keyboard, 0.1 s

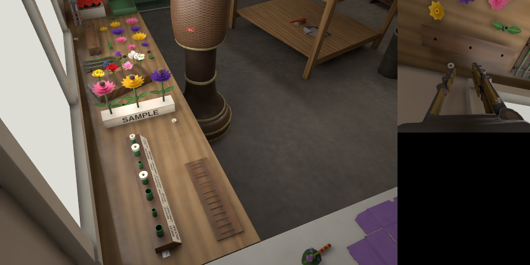R -750 773 1663, -4 100 -4, 60 -1 -80, 45. Base. Camera 1772, 0 73 68, 100 0 0

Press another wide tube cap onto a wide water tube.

> a11 f13 w5 e2
